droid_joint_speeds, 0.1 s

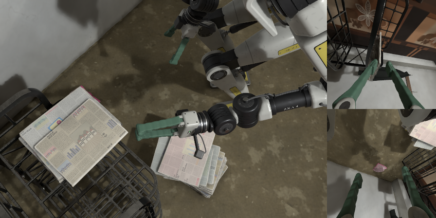R joints 67 11 -92 120 -7 -108 98, 356 10 479, 43 0 -90, 0 100 0, 124. L joints 1 14 5 120 13 17 -71, 505 419 631, 98 9 15, -15 4 99, 26. Torso joints 152. Camera 479 748 1407, -5 -45 -89, -99 13 -1

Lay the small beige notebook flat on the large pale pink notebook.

[0.00, 0.00, 0.00, 0.00, 0.00, 0.00, 0.00, 0.00, 0.02, 0.07, 0.02, -0.03, -0.05, 0.03, 0.07, 0.79, 0.000]
